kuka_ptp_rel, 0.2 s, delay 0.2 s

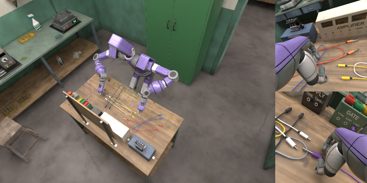R joints 54 59 -54 129 27 -66 64, 434 -164 832, -1 13 -99, 100 7 0, 13, tips 17 28 106, 17 66 107, 6 44 74, -10 41 66. L joints 77 98 -65 132 49 -51 82, 423 351 946, 10 -22 -97, -91 -42 0, 13, tips 17 -27 106, 17 -67 108, 6 -43 74, -10 -41 66. Torso joints 424. Base. Camera 1027 937 2427, -43 -40 -81, -60 80 -8

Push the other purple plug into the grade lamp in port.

R: PTP_REL {A1 -0.23, A2 -0.10, A3 -0.10, A4 -0.32, A5 -0.29, A6 0.34, A7 0.00}
R: GRIP(13.0)
L: PTP_REL {A1 0.01, A2 -0.05, A3 0.02, A4 -0.02, A5 0.01, A6 -0.05, A7 -0.01}
